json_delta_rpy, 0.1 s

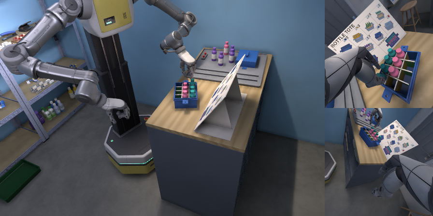R 551 -327 980, 0 0 -100, 34 94 0, 31, tips 13 18 134, 16 83 135, 7 47 80, -11 44 71. L 508 186 962, 0 0 -100, -100 -7 0, 16, tips 15 -28 134, 17 -73 135, 7 -48 74, -11 -45 66. Base. Camera 1369 -678 1700, -63 47 -62, 66 75 -11

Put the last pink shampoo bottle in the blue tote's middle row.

{"left": {"position": {"x": -6.2, "y": 22.8, "z": 0.5}, "rotation": {"roll": -0.1, "pitch": 0.0, "yaw": 1.9}, "grip": 0.15, "middle": {"middle_x": -0.4, "middle_y": 0.3, "middle_z": 1.4}}}
